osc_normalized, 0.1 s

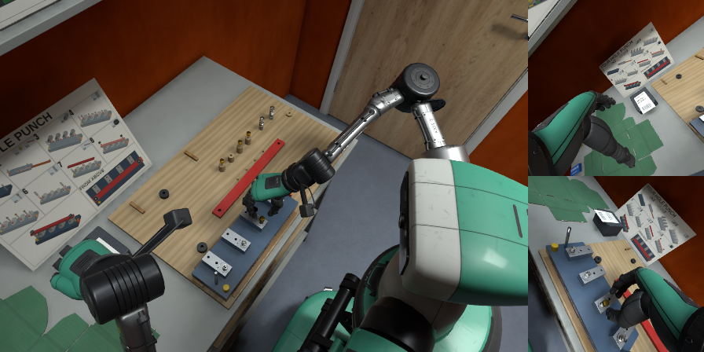R 429 -31 957, -2 3 -100, 87 49 0, 25, tips 15 26 125, 24 66 126, 7 66 125, -10 41 65, -22 40 58. L 492 339 1221, 0 0 -100, -100 0 0, 96, tips 15 12 123, 21 -106 124, 4 -106 125, -13 -107 122, -28 -104 102. Base. Camera 228 393 1813, 25 -50 -83, -83 -55 8

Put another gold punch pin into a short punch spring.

[0.089, -0.100, 0.022, -0.006, 0.000, 0.000, 0.48, 0.000, 0.000, 0.000, 0.000, 0.000, 0.000, 0.000, 0.000, 0.000, 0.000, 0.000, 0.000, 0.000, 0.000, 0.000, 0.000, 0.000, 0.000, 0.000, 0.000, 0.000, -1.00, 0.000, 0.000, 0.000, 0.000, 0.000, 0.000, 0.000, 0.000, 0.000, 0.000, 0.000, 0.000, 0.000, 0.000, 0.000, 0.000, 0.000, 0.000]
